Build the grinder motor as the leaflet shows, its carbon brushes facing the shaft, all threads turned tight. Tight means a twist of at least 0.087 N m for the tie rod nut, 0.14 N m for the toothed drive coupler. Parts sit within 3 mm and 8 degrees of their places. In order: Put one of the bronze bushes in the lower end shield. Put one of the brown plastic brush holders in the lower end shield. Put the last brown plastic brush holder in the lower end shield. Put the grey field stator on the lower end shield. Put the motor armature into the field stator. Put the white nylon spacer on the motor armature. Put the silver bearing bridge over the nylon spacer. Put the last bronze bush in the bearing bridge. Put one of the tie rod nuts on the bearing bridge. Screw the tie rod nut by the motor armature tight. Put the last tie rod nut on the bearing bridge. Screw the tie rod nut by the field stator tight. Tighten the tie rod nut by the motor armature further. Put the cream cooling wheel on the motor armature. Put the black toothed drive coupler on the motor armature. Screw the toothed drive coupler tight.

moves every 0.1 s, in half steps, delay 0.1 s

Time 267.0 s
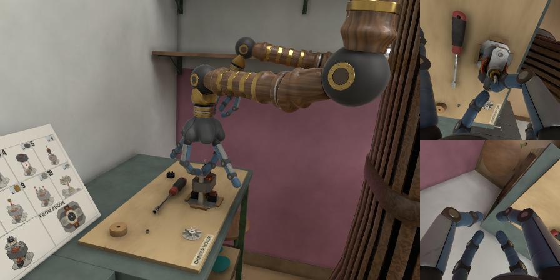C516 R511553570467591526450507414044t500468679i532500679m500531679r469500679e634496521 L497584464500600500573500568007t500513663i646500658m500487663r355500659e566503385

Lt500495500m500505500
Lt500500499m500505500
Lt500496496i499500501m500506495r500500499
Li496500503r501500501
L502500498500502500500i496500504r502500501
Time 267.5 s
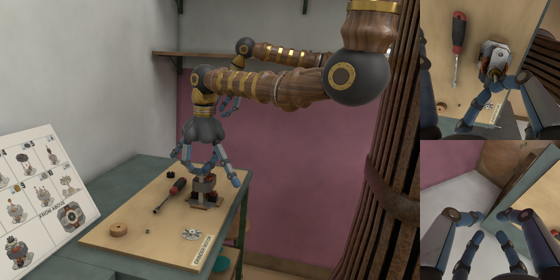C516 R511553570467591526450507414044t500468679i532500679m500531679r469500679e634496521 L497583464500600500573500568003t500512663i644500659m500489663r358500661e566503385

L502500498500530500500i495500504m500506495r501500500
L502500496500564500500t500495497i494500505m500507495r501500501
L502498496500582500500m500508494r506500505
L502498496500586500500t500494496i495500503r508500506
L500500496500584502500i497500502m500510493r504500503
